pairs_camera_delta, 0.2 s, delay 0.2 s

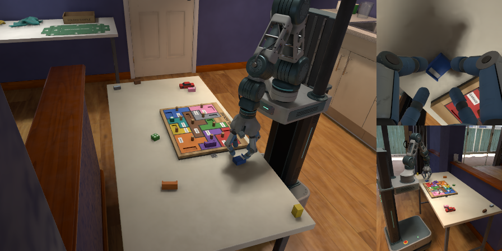R 208 94 1059, -3 83 56, -43 -51 74, 55, tips 0 -37 157, 37 0 157, 0 37 157, -37 0 157. Base. Camera 729, 3 -83 -56

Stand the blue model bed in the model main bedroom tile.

position x=+0 y=+5 z=+3 rotation rx=-0.1 ry=-0.1 rz=+0.0 grip=+1 thumb thumb_x=+0 thumb_y=+0 thumb_z=+0 index index_x=+0 index_y=+0 index_z=+0 middle middle_x=+0 middle_y=+0 middle_z=+0 ring ring_x=+0 ring_y=+0 ring_z=+0 | base forward=+0 left=+0 turn_left=+0.0
